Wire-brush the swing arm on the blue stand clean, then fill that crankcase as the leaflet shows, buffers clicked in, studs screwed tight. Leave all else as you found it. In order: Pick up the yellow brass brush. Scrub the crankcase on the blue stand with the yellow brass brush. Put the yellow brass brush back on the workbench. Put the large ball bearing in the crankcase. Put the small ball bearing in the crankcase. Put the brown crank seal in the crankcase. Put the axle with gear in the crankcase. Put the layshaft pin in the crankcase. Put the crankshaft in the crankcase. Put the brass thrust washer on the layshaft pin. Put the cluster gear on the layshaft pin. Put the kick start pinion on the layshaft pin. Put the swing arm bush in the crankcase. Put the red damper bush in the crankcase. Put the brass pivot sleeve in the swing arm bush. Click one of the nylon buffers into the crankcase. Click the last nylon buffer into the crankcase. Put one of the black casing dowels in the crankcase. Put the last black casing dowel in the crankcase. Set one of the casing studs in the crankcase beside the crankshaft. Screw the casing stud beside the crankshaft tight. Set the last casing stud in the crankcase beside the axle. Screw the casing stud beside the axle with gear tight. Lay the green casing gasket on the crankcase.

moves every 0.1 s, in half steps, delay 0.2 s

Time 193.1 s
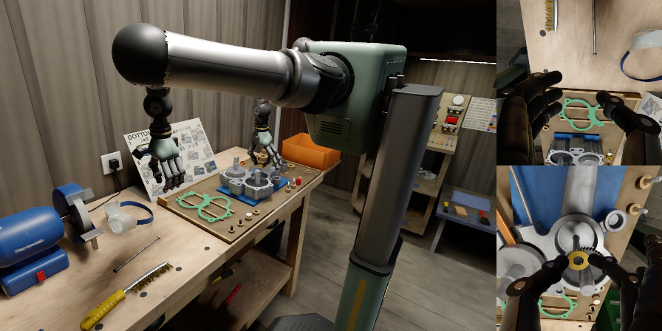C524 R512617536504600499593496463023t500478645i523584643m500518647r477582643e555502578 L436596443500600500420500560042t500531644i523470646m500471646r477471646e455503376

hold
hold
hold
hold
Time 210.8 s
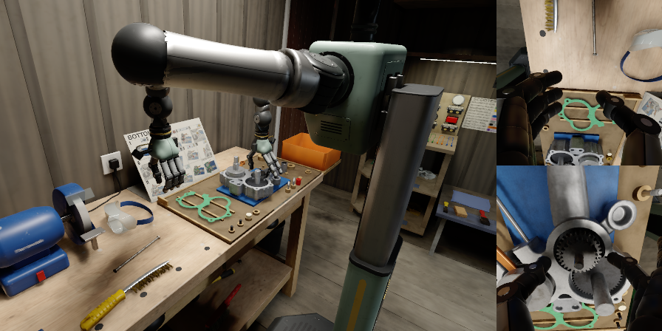C524 R512624537501600500580499440072t500454645i523596634m500544647r477599633e557512581 L436596443500600500420500560042t500531644i523470646m500471646r477471646e455503376

hold
hold
R502498500
R502490500t500503500m500496500
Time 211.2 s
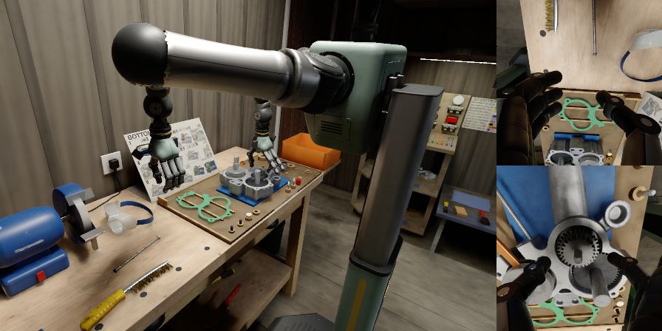C524 R512622537501600500580499440073t500454645i523602630m500544647r477603629e557511581 L436596443500600500420500560042t500531644i523470646m500471646r477471646e455503376

R502474502t500507500m500493500e500478498
R491464509500496502500t500510500m500490500
R475466521500492500500t500512500m500489500
R464478532500476500500t500504500m500498500
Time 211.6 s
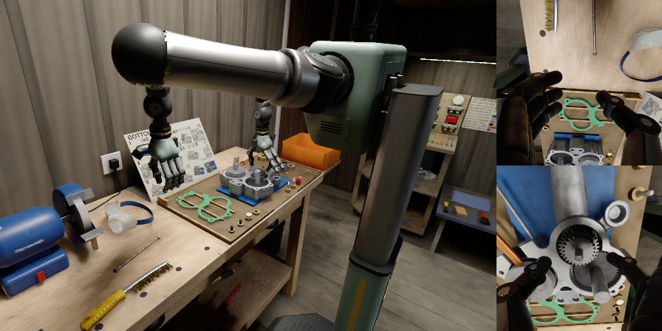C524 R512619538501600500580499440068t500456645i523602630m500541647r477603629e558508581 L436596443500600500420500560042t500531644i523470646m500471646r477471646e455503376

R457494535500448500500t500509499i500499501m500487498r500499501
R449506540500432500500t500501500i500500499m500499500r500500499
R437514551500428500500t500504500m500496500
R433516556500428502500t500509499i500500499m500489498r500499500e459496469
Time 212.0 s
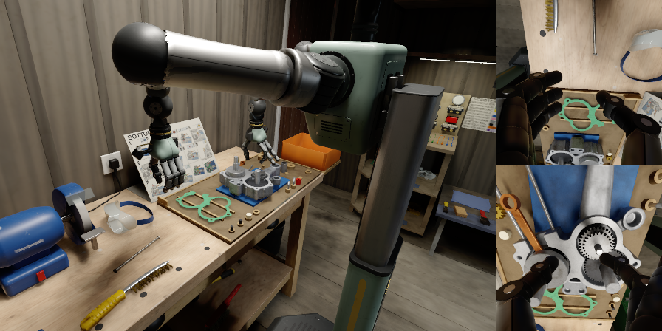C524 R505615543500600500591500458051t500465645i523602630m500533646r477602629e556504580 L436596443500600500420500560042t500531644i523470646m500471646r477471646e455503376

R435516557500426502500t500520495i500499501m500472491r500498501e461498469
R437514557500424502500t500501500i500504497m500501501r500504497e467520476
R447514552500426500500r500504496e470540480
R458516549500426500500r500504496e474542483
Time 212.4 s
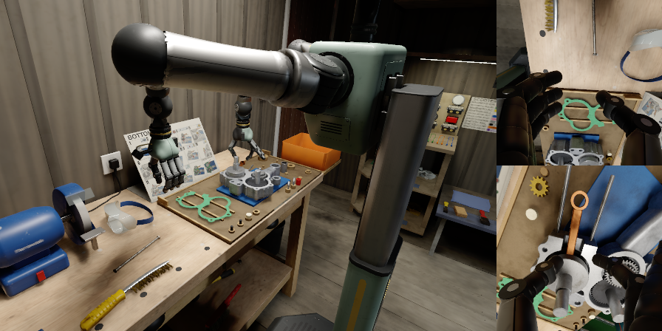C524 R490619555500600500599500512028t500473644i523598633m500519644r477597634e549503574 L436596443500600500420500560042t500531644i523470646m500471646r477471646e455503376

R464518544500424502500i500503497m500508501r500504496e476534481
R473518539500424502500r500502498e478528481
R480514534500426502500r500502498e484530484
R488512529500428502500i500504497e487524488
